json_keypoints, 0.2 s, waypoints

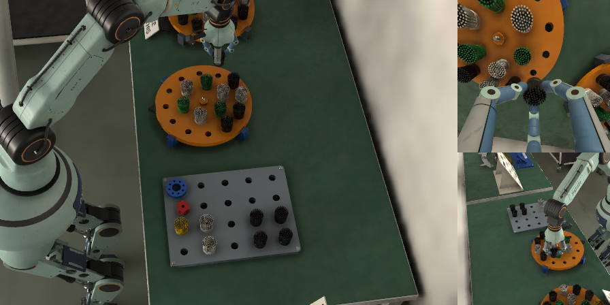R 491 318 140, 0 1 -100, 20 98 1, 27, tips 0 -20 145, 19 11 146, -20 12 146. Base. Camera 310 -954 1649, 9 52 -85, 99 -13 3
{"arm": {"points": [490.8, 316.9, 260.1, 486.1, 295.1, 139.8, 495.7, 341.5, 140.3], "thumb": [0.0, -19.9, 145.2], "index": [19.3, 11.2, 145.7], "middle": [-19.6, 11.8, 145.6]}, "base": [0.0, 0.0, 0.000]}

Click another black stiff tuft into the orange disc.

{"arm": {"points": [490.4, 314.0, 231.7, 487.0, 298.8, 111.5, 493.8, 331.8, 111.9], "thumb": [0.0, 6.2, 129.4], "index": [-14.9, -8.4, 119.9], "middle": [14.4, -8.2, 120.2]}, "base": [-0.4, 0.1, 0.000]}
